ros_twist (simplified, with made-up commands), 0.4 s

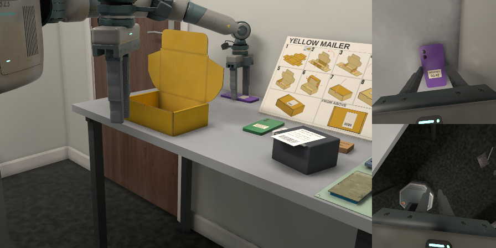R 459 -224 182, 0 0 -100, 0 -100 0, 26. L 665 674 15, 6 -4 -100, 53 85 0, 72. Base. Camera 699 -920 403, -15 94 -31, 99 16 2

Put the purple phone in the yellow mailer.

right_twist: {linear: {x: 0.000, y: 0.000, z: 0.000}, angular: {x: 0.00, y: 0.00, z: 0.00}}
right_gripper: {position: 0.026}
left_twist: {linear: {x: -0.023, y: -0.040, z: 0.117}, angular: {x: 0.00, y: 0.00, z: -0.01}}
left_gripper: {position: 0.062}
cmd_vel: {linear: {x: 0.000, y: 0.000}, angular: {z: 0.000}}
